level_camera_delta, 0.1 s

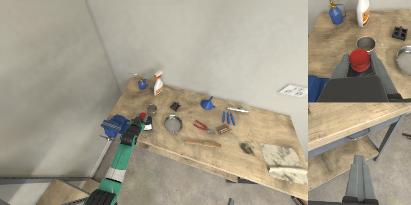R 417 807 -107, 61 64 47, 61 0 -79, 0. L -73 666 339, 18 57 80, 98 0 -21, 39. Base. Camera 1106, 0 83 55, 100 0 0

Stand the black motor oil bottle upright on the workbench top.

R500500501 L500504500500500500461 B500500500
